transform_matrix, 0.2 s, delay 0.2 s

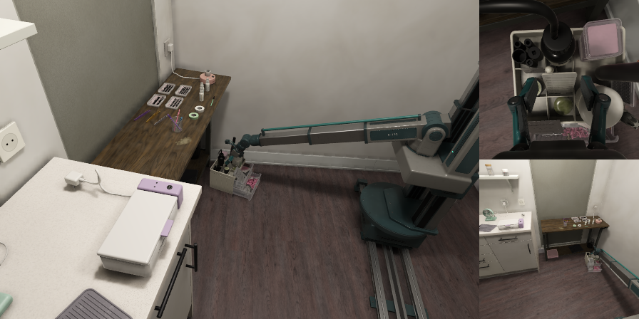R 1095 -152 227, 46 -9 -88, -17 -98 1, 64. Base. Camera 812 1473 1598, 10 -77 -64, -98 -19 8
matrix: 0.869 -0.174 0.464 1.095 -0.150 -0.985 -0.088 -0.152 0.472 0.007 -0.882 0.227; gripper: 0.064
base: 0.000 0.000 0.000

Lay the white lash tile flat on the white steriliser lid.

matrix: 0.870 -0.165 0.465 1.099 -0.142 -0.986 -0.084 -0.153 0.473 0.007 -0.881 0.220; gripper: 0.049
